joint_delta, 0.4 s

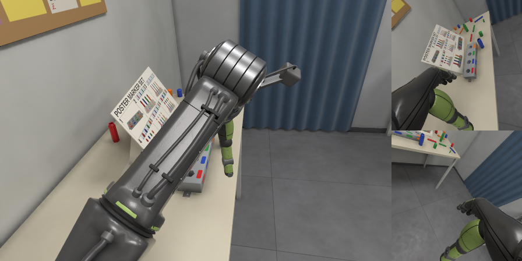R joints 50 120 -22 109 116 -74 6, 309 -471 239, 0 0 -100, 100 0 0, 96, tips 15 -12 123, 21 106 124, 4 106 125, -13 107 122, -28 104 102. L joints 120 37 -78 92 85 -98 54, 496 157 292, 0 0 -100, -100 0 0, 96, tips 15 12 123, 21 -106 124, 4 -106 125, -13 -107 122, -28 -104 102. Torso joints 229. Base. Camera 125 310 599, 81 -26 -53, -35 -93 -8

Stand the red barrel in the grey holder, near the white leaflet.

R499501502502500500502500 L500502500501500500499500 B572418512
